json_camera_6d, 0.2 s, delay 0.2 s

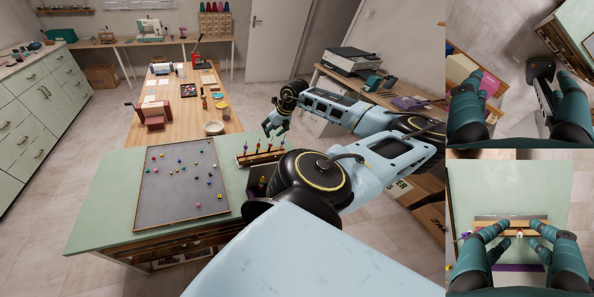R 221 -76 713, -6 49 87, 97 -16 16, 29, tips 19 -23 131, 19 22 131, -19 23 131, -19 -23 131. L -471 278 92, 0 70 72, 58 -58 57, 112, tips 19 66 131, 19 -66 131, -19 -66 131, -19 66 131. Base. Head -54 46. Camera 618, 0 -70 -72
{"right": {"position": [0.221, -0.076, 0.713], "rotation": [-0.222, -0.856, 0.468, 0.973, -0.165, 0.160], "gripper": 0.029, "thumb": [0.019, -0.023, 0.131], "index": [0.019, 0.022, 0.131], "middle": [-0.019, 0.023, 0.131], "ring": [-0.019, -0.023, 0.131]}, "left": {"position": [-0.471, 0.278, 0.092], "rotation": [-0.813, -0.417, 0.406, 0.582, -0.583, 0.567], "gripper": 0.112, "thumb": [0.019, 0.066, 0.131], "index": [0.019, -0.066, 0.131], "middle": [-0.019, -0.066, 0.131], "ring": [-0.019, 0.066, 0.131]}, "base": [0.000, 0.000, 0.000], "head": [-0.950, 0.801]}

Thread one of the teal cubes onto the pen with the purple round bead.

{"right": {"position": [0.136, -0.087, 0.714], "rotation": [-0.222, -0.855, 0.469, 0.973, -0.165, 0.160], "gripper": 0.031, "thumb": [0.019, -0.023, 0.131], "index": [0.019, 0.024, 0.132], "middle": [-0.019, 0.024, 0.131], "ring": [-0.019, -0.025, 0.131]}, "left": {"position": [-0.471, 0.278, 0.092], "rotation": [-0.813, -0.417, 0.406, 0.582, -0.584, 0.566], "gripper": 0.112, "thumb": [0.019, 0.066, 0.131], "index": [0.019, -0.066, 0.131], "middle": [-0.019, -0.066, 0.131], "ring": [-0.019, 0.066, 0.131]}, "base": [0.000, 0.000, 0.000], "head": [-0.949, 0.801]}
